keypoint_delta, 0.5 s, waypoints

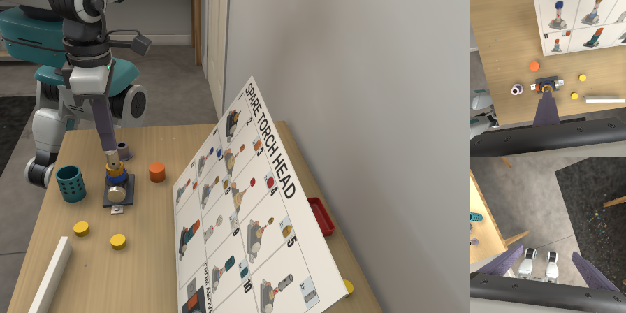R -674 267 695, 0 100 0, -95 0 32, 128. L -213 417 537, 1 100 -1, 17 -1 -99, 0. Base. Camera 547, 4 63 78, 100 -6 0

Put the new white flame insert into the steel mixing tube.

R501501497499499501499499501 L494478498497500502496500502 B500500500
